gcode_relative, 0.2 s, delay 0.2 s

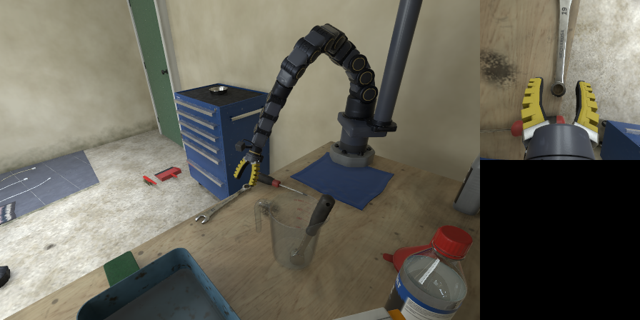R 421 225 49, 36 42 -83, 77 -64 1, 50. Camera 342 891 496, 12 -87 -49, -99 -10 -6

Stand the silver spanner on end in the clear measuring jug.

G91 G1 X0.0 Y-0.5 Z-6.7 A0.0 B0.0 C0.0 S48.3
